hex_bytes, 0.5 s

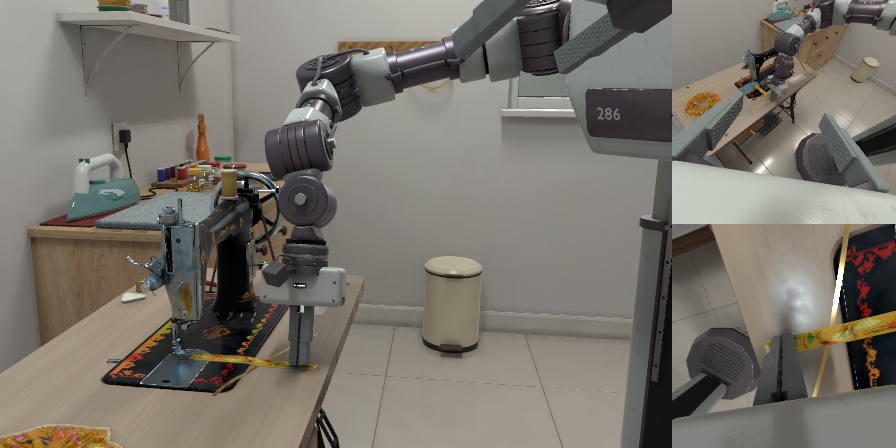R -49 378 821, -5 96 -28, -98 0 18, 2. L 155 -30 563, -45 49 75, 88 9 46, 104. Camera 1137, 0 21 98, 100 0 0

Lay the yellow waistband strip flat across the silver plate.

7C1A317DE830818719F43800800800800800800000
